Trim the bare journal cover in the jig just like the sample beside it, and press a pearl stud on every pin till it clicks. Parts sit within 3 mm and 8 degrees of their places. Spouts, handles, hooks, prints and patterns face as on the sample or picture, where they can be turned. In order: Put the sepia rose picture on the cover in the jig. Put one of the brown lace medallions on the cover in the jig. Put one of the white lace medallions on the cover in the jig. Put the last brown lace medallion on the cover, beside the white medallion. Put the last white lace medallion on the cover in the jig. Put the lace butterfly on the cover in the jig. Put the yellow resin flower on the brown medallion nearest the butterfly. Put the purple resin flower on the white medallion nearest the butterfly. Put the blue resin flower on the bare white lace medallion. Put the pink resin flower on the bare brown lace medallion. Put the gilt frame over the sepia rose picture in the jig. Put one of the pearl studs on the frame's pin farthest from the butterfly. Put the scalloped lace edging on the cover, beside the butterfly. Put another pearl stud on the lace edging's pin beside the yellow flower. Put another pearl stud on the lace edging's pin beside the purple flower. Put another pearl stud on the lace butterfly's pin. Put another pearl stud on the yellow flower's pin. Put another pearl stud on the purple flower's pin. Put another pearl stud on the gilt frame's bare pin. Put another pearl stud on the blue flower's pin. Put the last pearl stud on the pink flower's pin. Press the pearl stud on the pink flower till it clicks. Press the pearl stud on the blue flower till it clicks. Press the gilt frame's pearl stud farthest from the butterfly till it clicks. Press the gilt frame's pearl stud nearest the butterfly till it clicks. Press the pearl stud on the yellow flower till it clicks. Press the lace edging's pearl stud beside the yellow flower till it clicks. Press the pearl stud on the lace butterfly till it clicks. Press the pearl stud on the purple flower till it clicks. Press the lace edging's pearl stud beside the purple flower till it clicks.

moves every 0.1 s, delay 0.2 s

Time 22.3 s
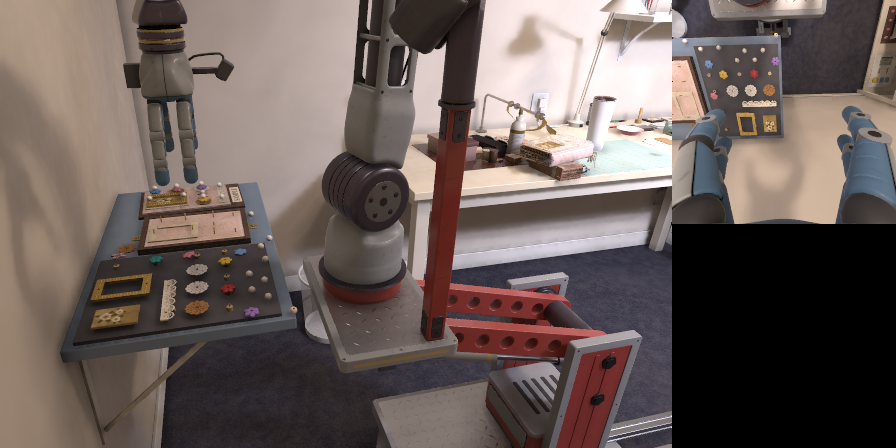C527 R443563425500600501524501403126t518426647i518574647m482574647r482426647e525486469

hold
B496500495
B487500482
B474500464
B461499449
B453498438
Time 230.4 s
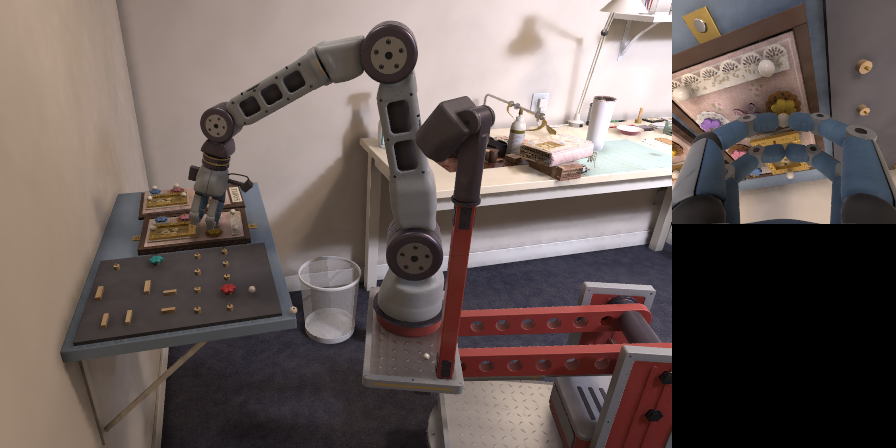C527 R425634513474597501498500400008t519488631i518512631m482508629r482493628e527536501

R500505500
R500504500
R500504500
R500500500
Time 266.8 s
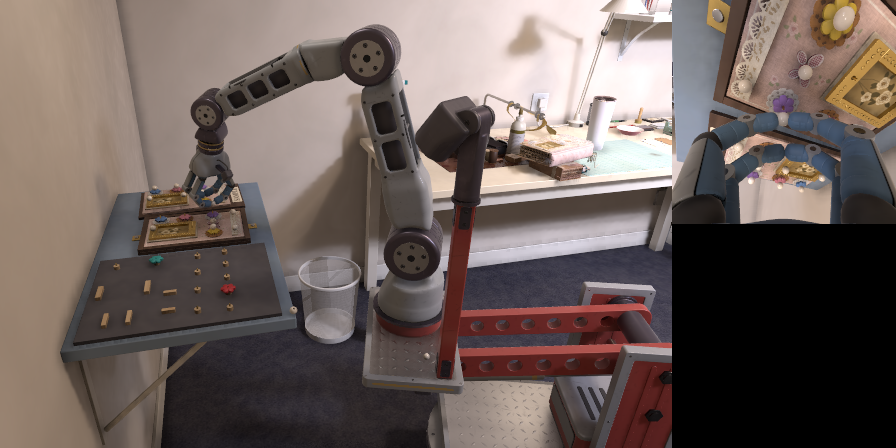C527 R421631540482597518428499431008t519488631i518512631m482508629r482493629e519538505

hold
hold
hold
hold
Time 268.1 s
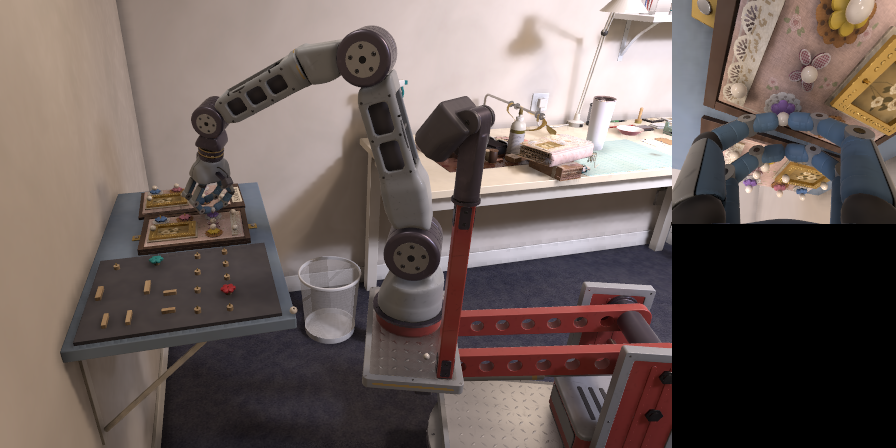C527 R421635540482597518428499431008t519488631i518512631m482508629r482493629e517538506

hold
R500500500
hold
hold
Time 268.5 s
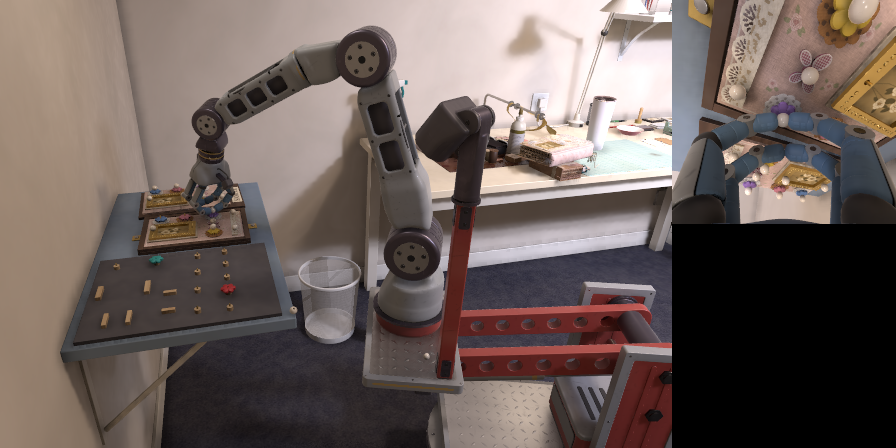C527 R421636540482597518428499431008t519488631i518512631m482508629r482493629e517538506

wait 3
R500500500t500502499i500496498
Rt500501500i500499500
Rt500499500i500501500m500501500r500499500
R500500501
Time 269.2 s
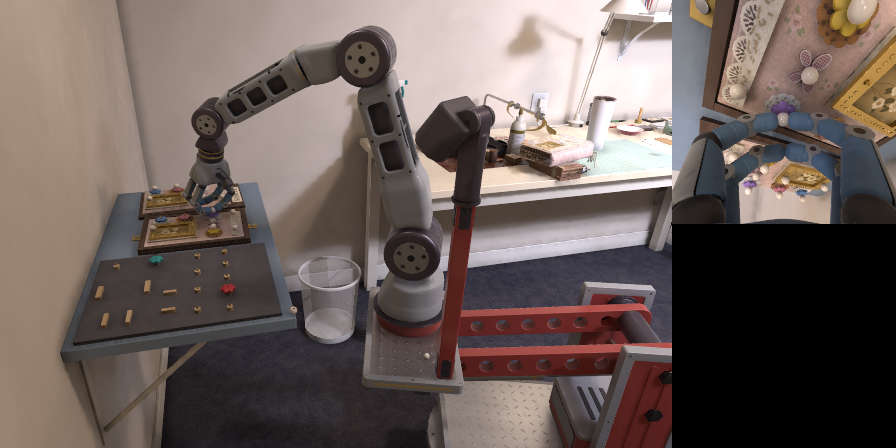C527 R421636540482597518428499431008t519488631i518512631m482508629r482493629e517538506

Rt500499500m500502500r500498500
Rt500499500i500501500
Rt500496500i500503500m500504500r500496500
Rt500494500i500506500m500507501r500492501
R500499500t500496499i500505499m500507501r500492501
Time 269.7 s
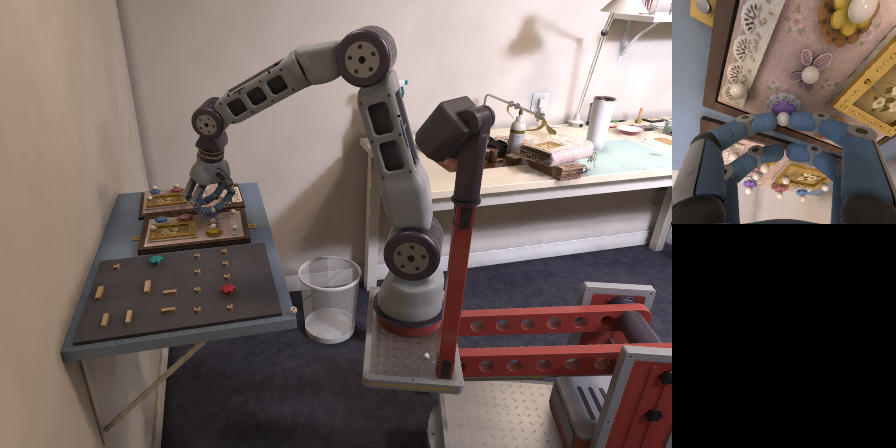C527 R421635540482597518428499431011t519486631i518513631m482510629r482492629e517538506

R500497500i500503499m500505501r500494501
R500491500r500497501
R501486498i500499500
R506485489t500501501i500499500
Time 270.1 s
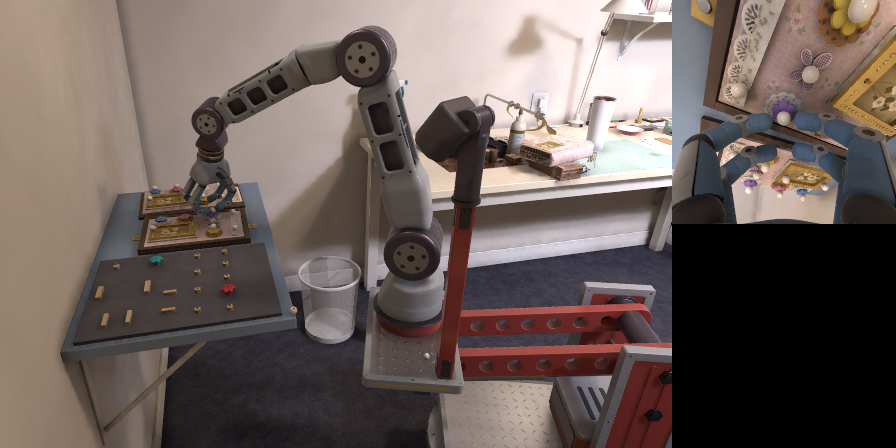C527 R421635540482597519428500431021t519481630i518519631m482517630r482484630e517538506

R514487477
R522492465r500499500
R527497457
R529500453
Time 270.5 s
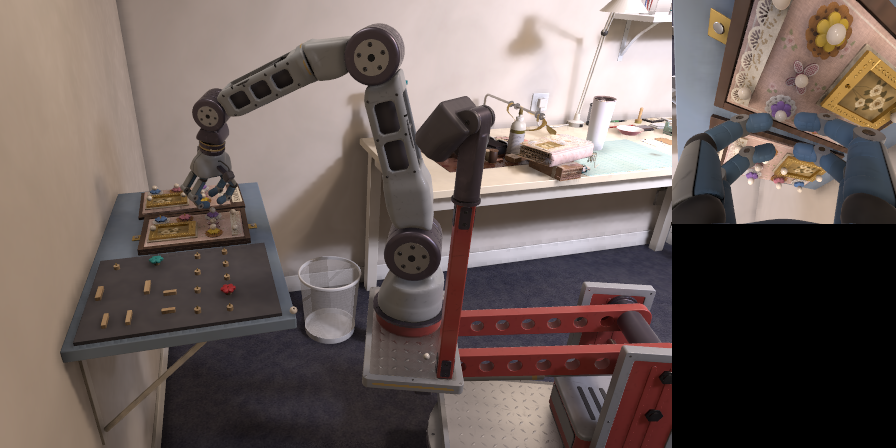C527 R424629535482597519428499431020t519482631i518518631m482517630r482483630e522537504

R530500452
R531500452
R530500452
R530500452
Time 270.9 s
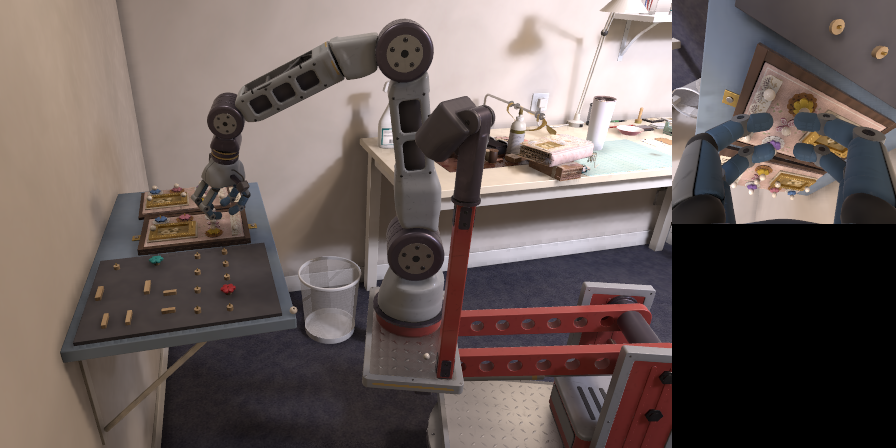C527 R435628516481596519428500431020t519482631i518518631m482517630r482482630e535535499

R530500452499500499500
R530500452
R529500452
R529500452
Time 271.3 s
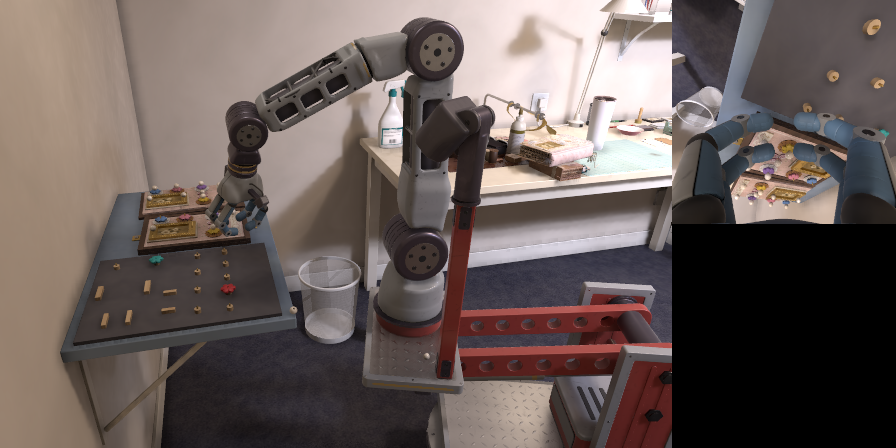C527 R448628495481596519427500431020t519482631i518518631m482517630r482482630e547534499

R530500452
R530501452
R530500452500500499500
R529500452
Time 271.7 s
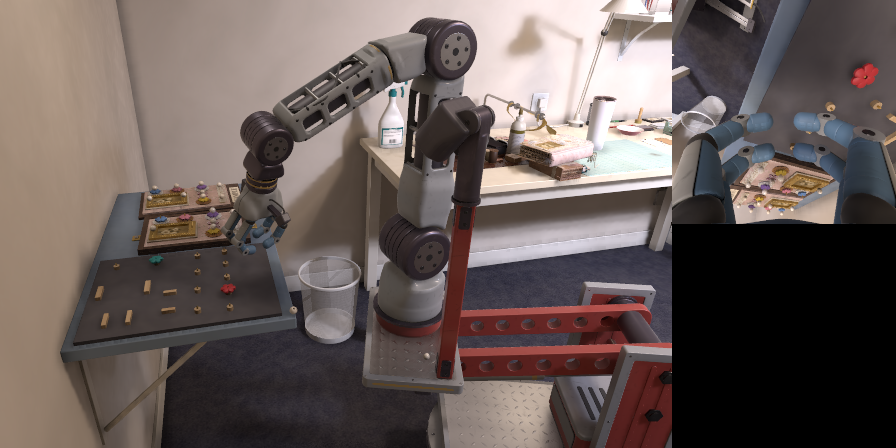C527 R460628475481596519427499431020t519482631i518518631m482517630r482482630e552534501

R529501452
R527504455
R524508460
R515516474
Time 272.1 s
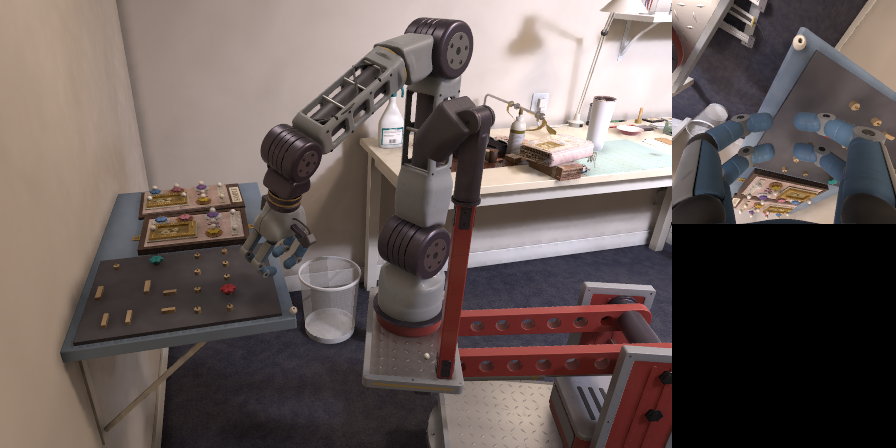C527 R472629455481596520427500431020t519482631i518518631m482517630r482482630e550534502

R506523489
R501519498499500499500
R499511500
hold
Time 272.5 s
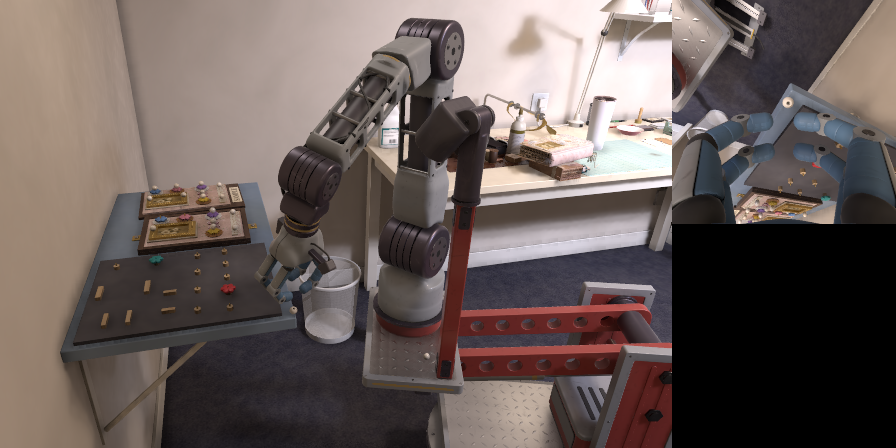C527 R479635443481596520427500431020t519482631i518518631m482517630r482482630e545534497

R500501500
hold
R500500500
hold
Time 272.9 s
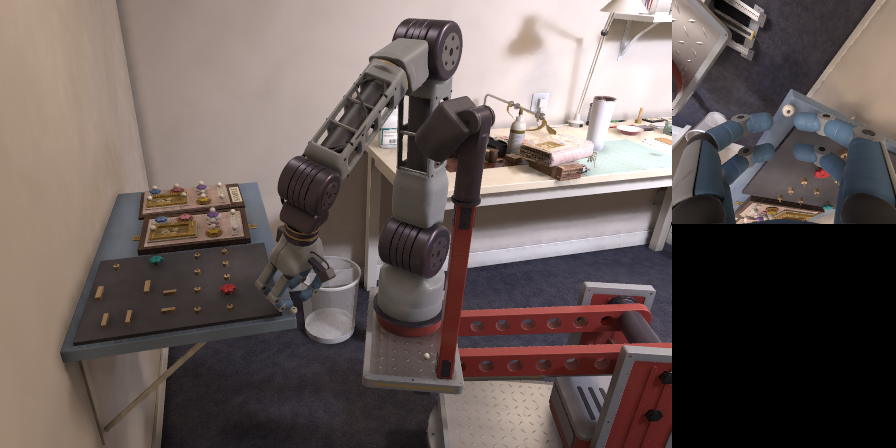C527 R479638443482597519428500431020t519482631i518518631m482517630r482482630e544534496

hold
R498502498501494501500
R496505497502488503500
R496506496503486504500
R496506496503487504500
R497506498502492502500
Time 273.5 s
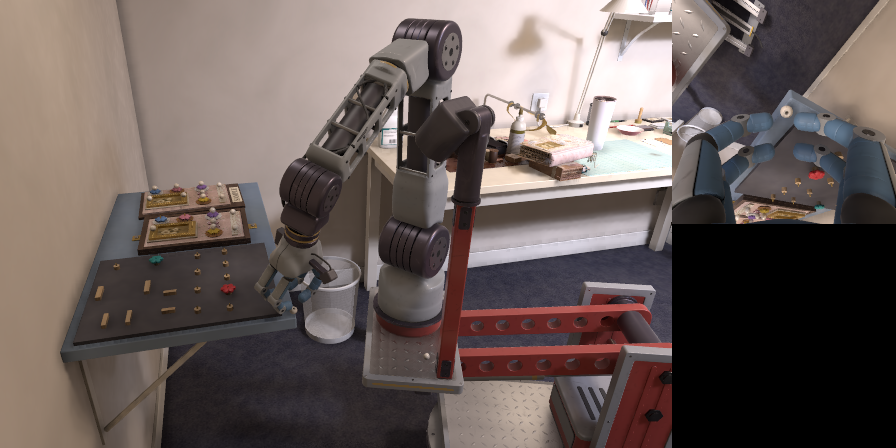C527 R478639443479596519434500425020t519482631i518518631m482517630r482482630e544534496

R499506500
R500505500500499500500
R500503500
hold
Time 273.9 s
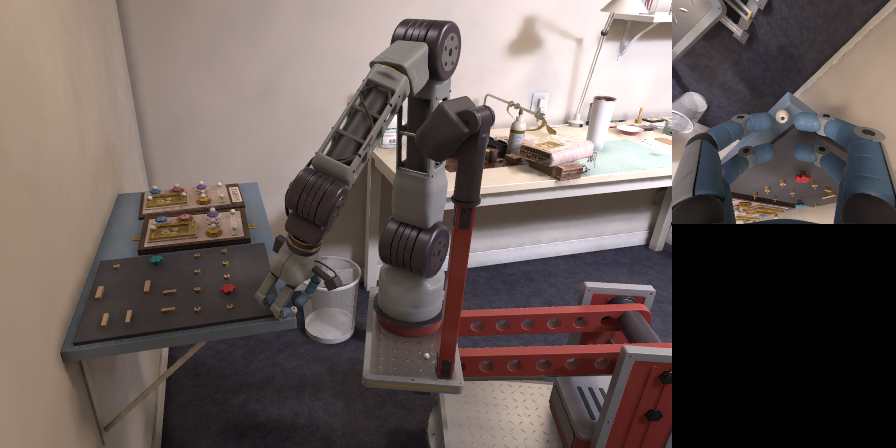C527 R477641442473595519443500418020t519482631i518518631m482517630r482482630e544534495

hold
hold
R500501500t500504500i500497500m500497501r500503500
R501502500t500505500i500495500m500496501r500505500
Ri500495500m500495500
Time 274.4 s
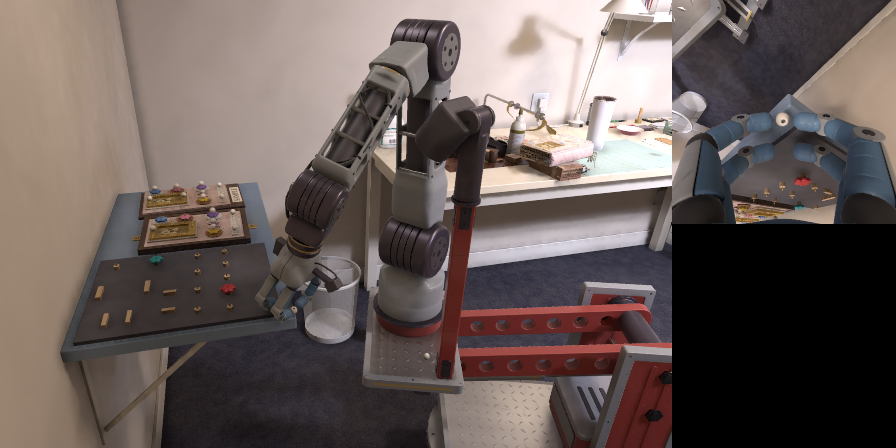C527 R477642442473595518444500417020t519482631i518518631m482517630r482482630e543534495

Rt500504500i500495500m500495500r500505500
Rt500499500i500499500m500499500r500501500
Rt500501498i500497498m500497498r500502498
Ri500496497r500502498
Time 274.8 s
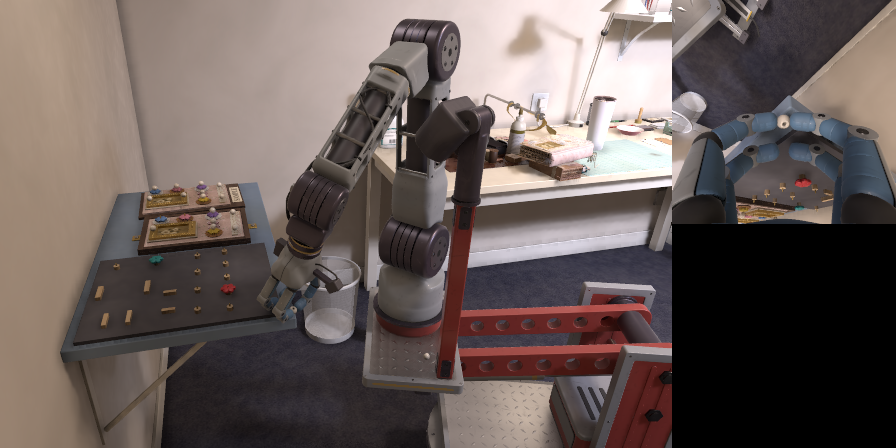C527 R477642442473595518444500417011t519487631i518514631m482512631r482487630e543534495

Rt500503498i500495498m500496498r500504499
hold
Rr500502500
Rt500503499
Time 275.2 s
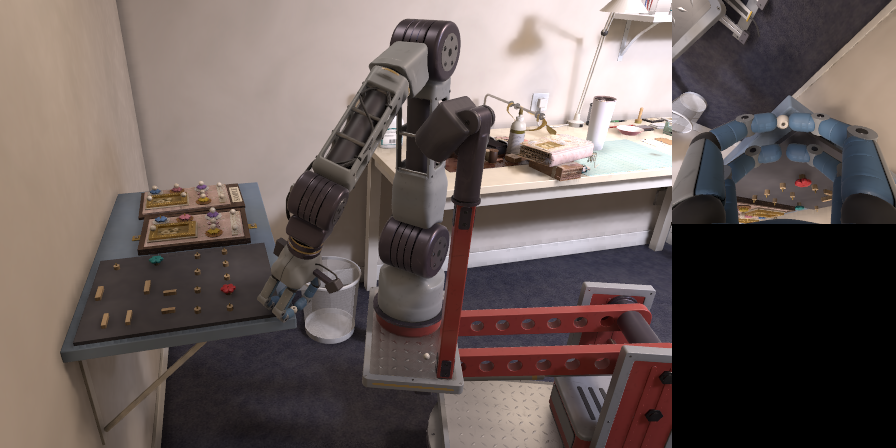C527 R477642442473595518444500417010t519487630i518512630m482509629r482490629e543534495

hold
hold
R500495500
R500489500
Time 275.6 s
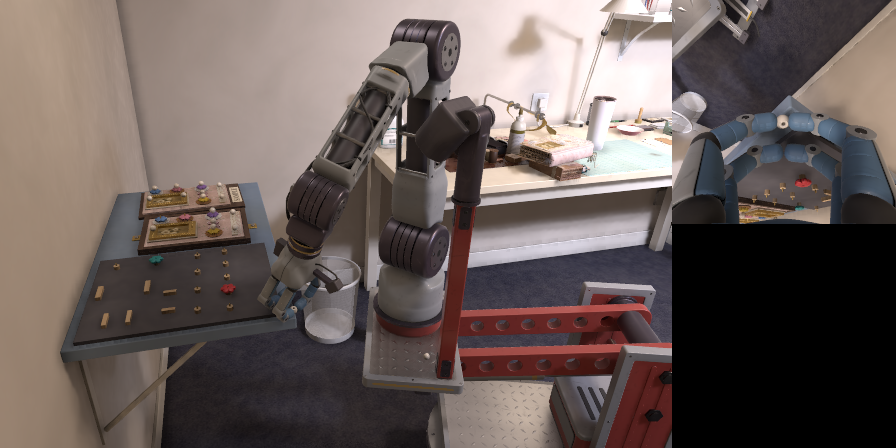C527 R477642442473595518444500417009t519487631i518512630m482508628r482491629e543534495

R500479499
R498473502500502500500
R490476516502510502500
R480484531503519503500
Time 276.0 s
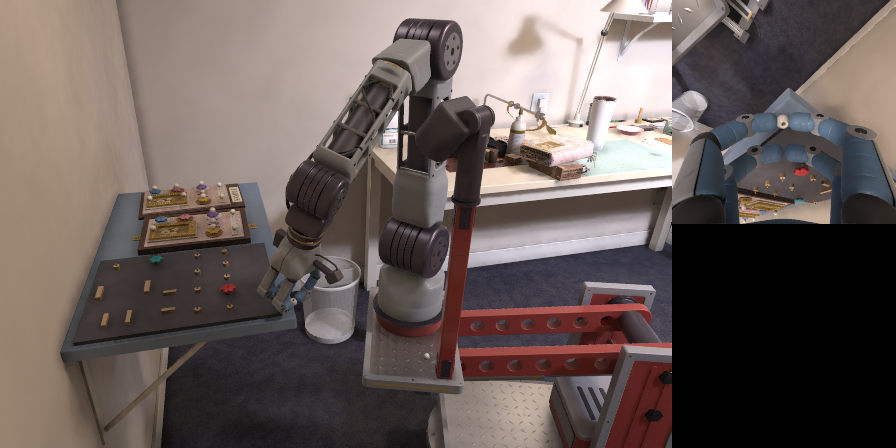C527 R477636442473595518444500417009t519487631i518512630m482508628r482491629e545534497

R474492541504525504500
R472498545504527504500
R471502546505526504500
R473503545506525503500
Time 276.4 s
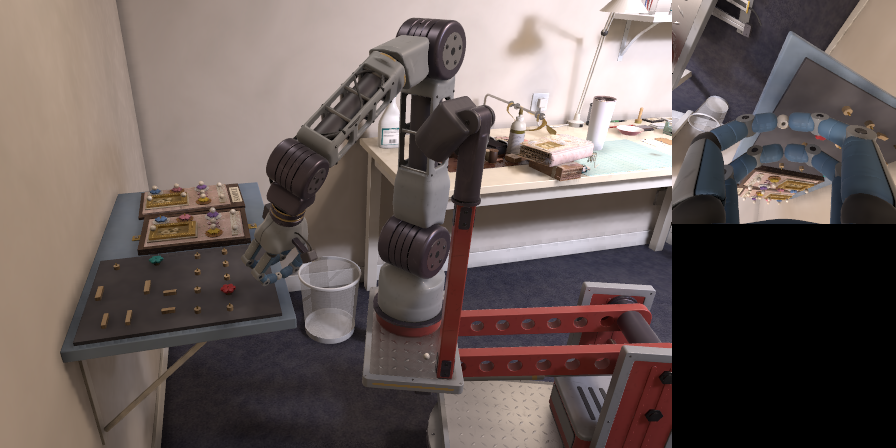C527 R469630456476593529423500437009t519487631i518512630m482508628r482491629e546534498

R479510534505520502500
R487517521503514502500
R494517509502507501500
R498513503
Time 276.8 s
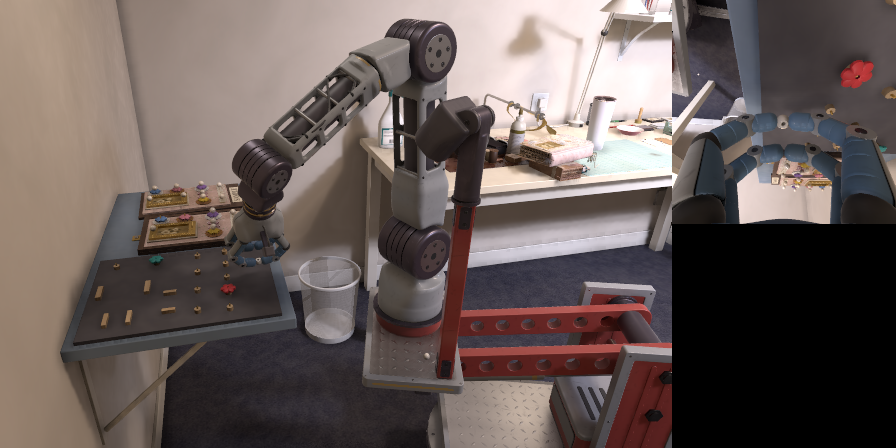C527 R460633472484590541407500464009t519487631i518512630m482508628r482491629e540534494

hold
R500503500
hold
hold
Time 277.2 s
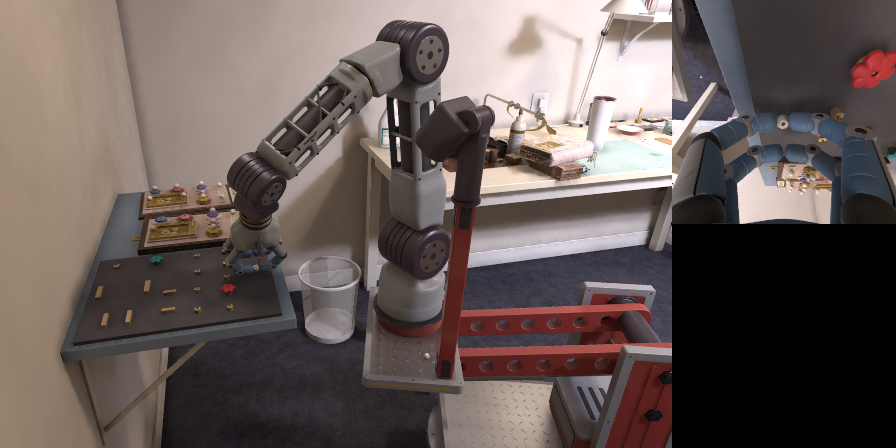C527 R459637474486589543405500468009t519487631i518512630m482508628r482491629e536535492

hold
R500501500
R500502500
R500503500
R500504500
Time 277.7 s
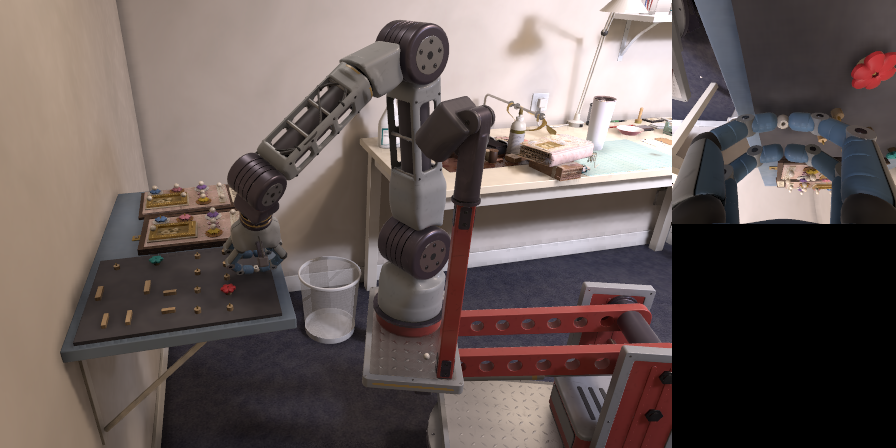C527 R459637474485589543405500468009t519487631i518512630m482508628r482491629e536535492

R500504500
R500504500
R500503500
hold
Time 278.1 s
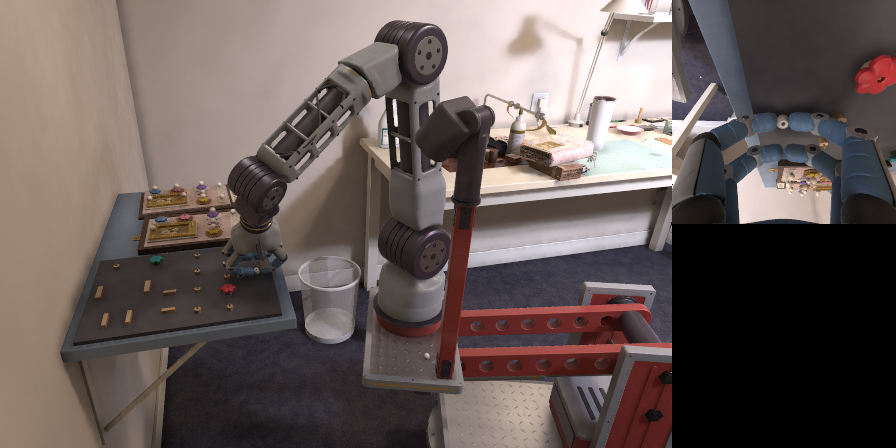C527 R459639474486589543405500468009t519487631i518512630m482508628r482491629e536535492

R500500500
hold
hold
hold
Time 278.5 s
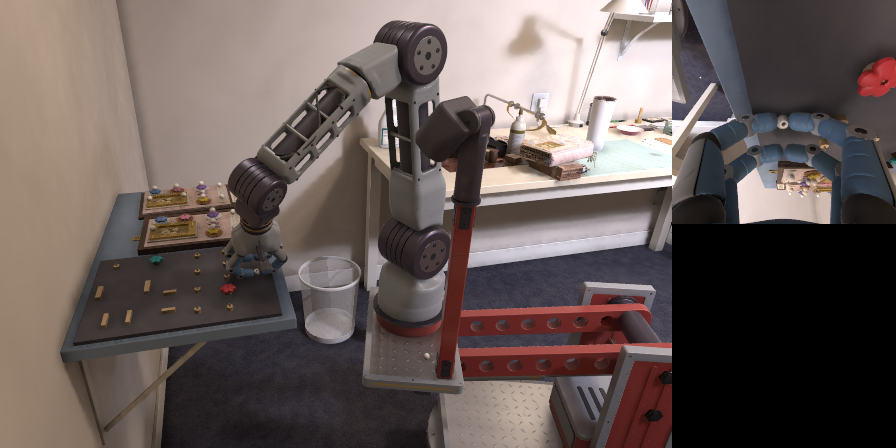C527 R459640474486589543405500468009t519487630i518512630m482508628r482491629e535535491

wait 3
Rt500501500i500498499
R500499500i500499500
Rt500499500i500501500
Rm500501500r500499500
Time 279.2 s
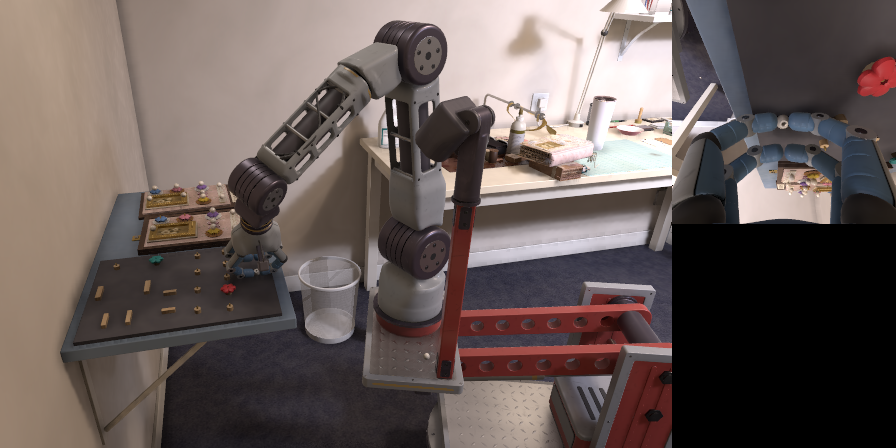C527 R459640474486589543405500468009t519487630i518512630m482508628r482491629e535535491

Rt500499499m500502500r500498500
Rt500499500i500501500
Rt500496500i500504500m500504500r500496500
Rt500497500i500503500
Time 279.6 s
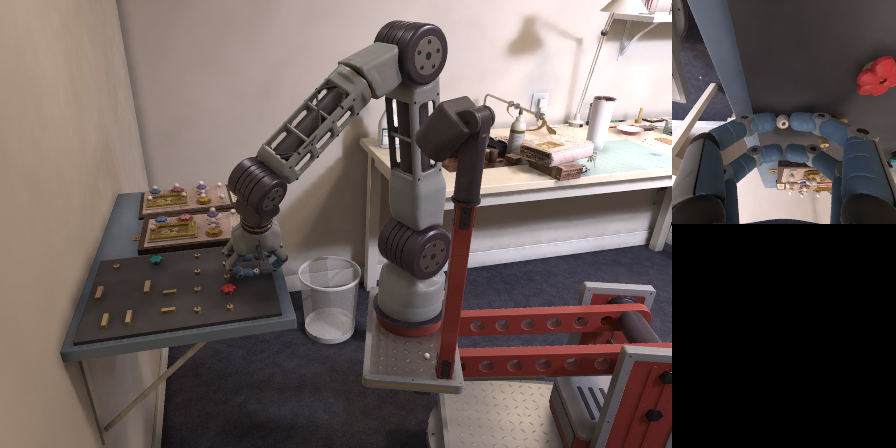C527 R459639474486589543405500468012t519486631i518514631m482509628r482490629e536535491

R500499500t500499500m500505501r500496501
R500497500r500497501
R500494500m500503502r500497501
R500491500m500502501r500498501
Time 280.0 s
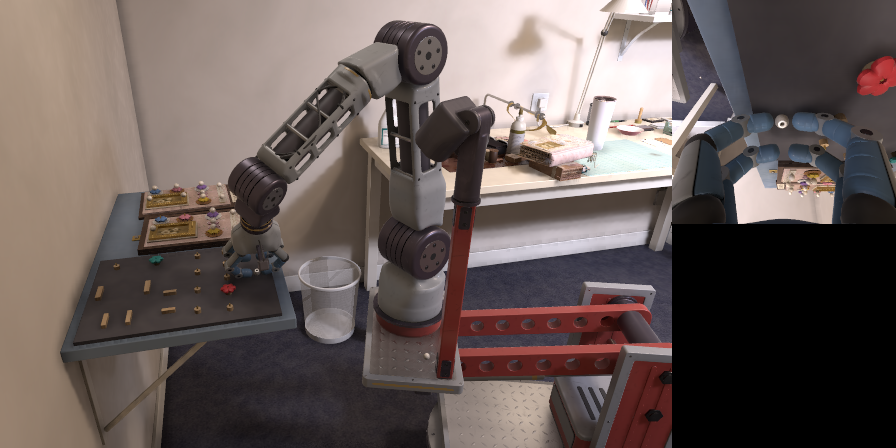C527 R459639474486589543405500468018t519483630i518516631m482512629r482487629e536535492

R500489500m500502501
R500490500
R500494500
hold
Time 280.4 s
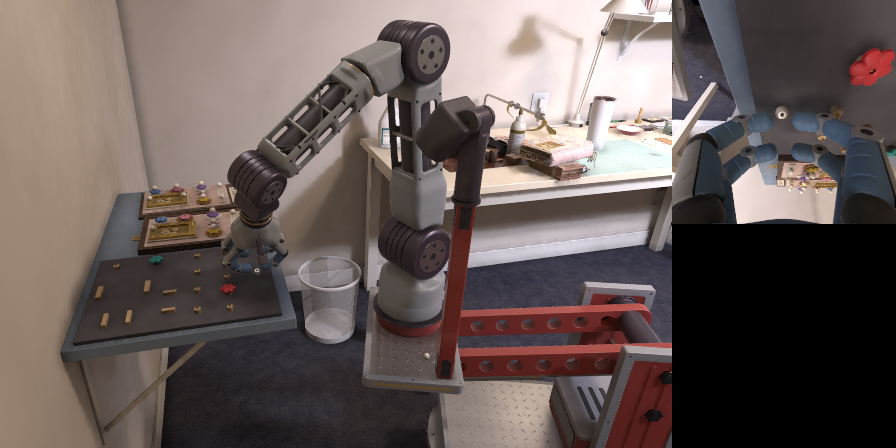C527 R459636474485589543405500468017t519483631i518517631m482516630r482484630e537535493

R500499500
hold
hold
hold
hold
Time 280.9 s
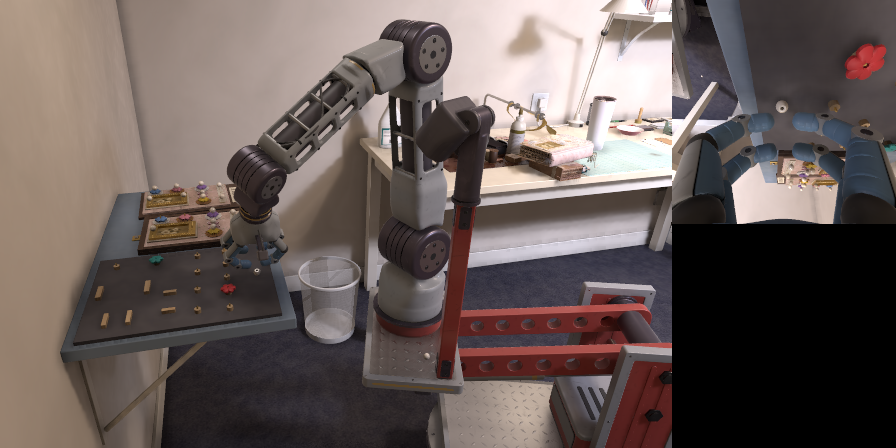C527 R459634474486589543405500468017t519483631i518517631m482516630r482484630e538534493

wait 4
R499499501496501499500t500504500i500496500m500497500r500503500
R499498502490503497500t500505500i500495500m500495500r500505500
R500497505484505495500t500505500i500495500
R500498507480505494500t500504500i500495500m500495500r500505500
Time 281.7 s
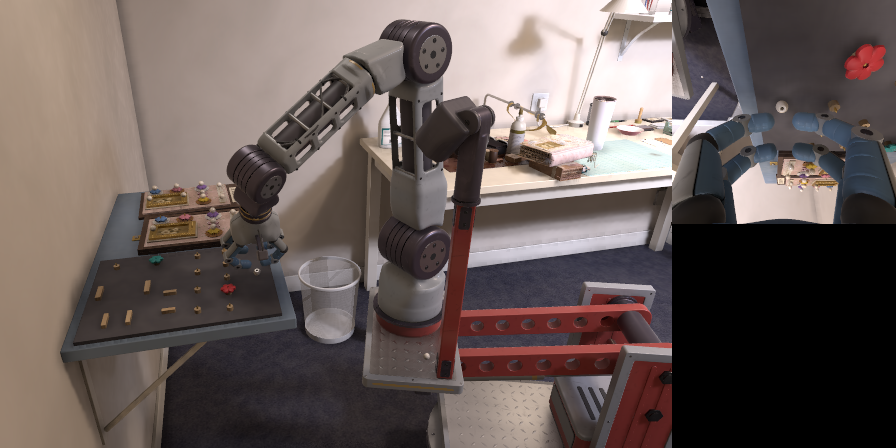C527 R459634474486590541405500468016t519484631i518516631m482516630r482484630e538534493

R499500507479505494500t500503500i500495500m500495500r500505500
R499502505481505495500t500503500i500495500m500495500r500505500
R499504503488504497500t500504500i500495500m500495500r500505500
R500504501494502499500t500504500i500496500m500496500r500504500
